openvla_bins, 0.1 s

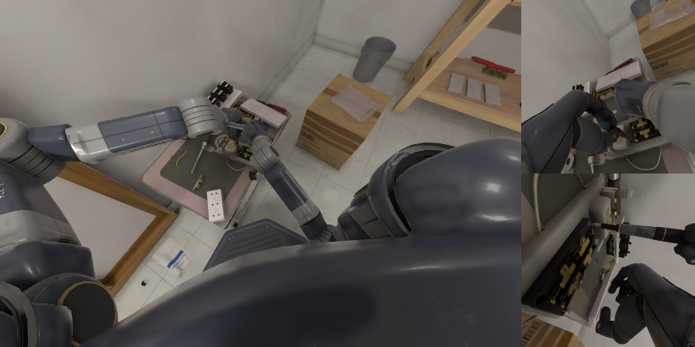R 17 -159 700, 48 -33 81, -80 -54 26, 13, tips 18 27 106, 18 67 108, 7 44 74, -10 40 66, -21 39 59. L -85 -129 590, 0 40 92, -24 89 -39, 4, tips 18 -37 124, 24 -56 125, 6 -57 125, -10 -43 56, -22 -42 51. Camera 1083, 0 -44 -90

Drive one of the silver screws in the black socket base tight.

128 128 128 128 128 128 35 128 128 128 128 128 128 128 128 128 128 128 128 128 128 128 127 129 129 129 141 154 0 128 128 128 128 128 128 128 128 128 128 128 128 128 128 128
